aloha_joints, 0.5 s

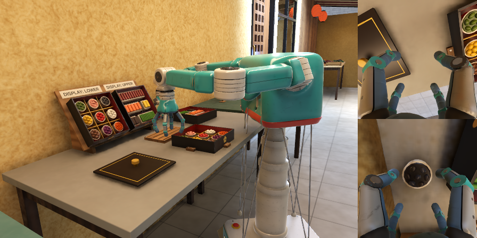R joints 72 62 -74 65 93 -79 -80, 563 -427 815, 0 0 -100, -15 99 0, 88, tips 0 -51 123, 51 0 123, 0 51 123, -51 0 123. L joints 80 49 -66 87 -92 93 -49, 522 206 894, 0 0 -100, -23 -97 0, 82, tips 0 48 123, 47 0 123, 0 -47 123, -47 0 123. Torso joints 372. Base. Camera 523 1215 1188, -4 -97 -24, -100 5 -4
[1.397, 0.850, -1.146, 1.526, -1.606, 1.623, -0.857, 0.65, 0.000, 0.048, 0.123, 0.047, 0.000, 0.123, 0.000, -0.047, 0.123, -0.047, 0.000, 0.123, 1.259, 1.074, -1.297, 1.138, 1.621, -1.377, -1.402, 0.70, 0.000, -0.051, 0.123, 0.051, 0.000, 0.123, 0.000, 0.051, 0.123, -0.051, 0.000, 0.123, 0.372, 0.000, 0.000, 0.000]

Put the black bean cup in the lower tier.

[1.397, 0.850, -1.146, 1.526, -1.606, 1.623, -0.856, 0.65, 0.000, 0.048, 0.123, 0.047, 0.000, 0.123, 0.000, -0.047, 0.123, -0.047, 0.000, 0.123, 1.249, 1.070, -1.298, 1.135, 1.616, -1.367, -1.405, 0.56, 0.000, -0.039, 0.123, 0.039, 0.000, 0.123, 0.000, 0.039, 0.123, -0.039, 0.000, 0.123, 0.372, 0.000, 0.000, 0.000]
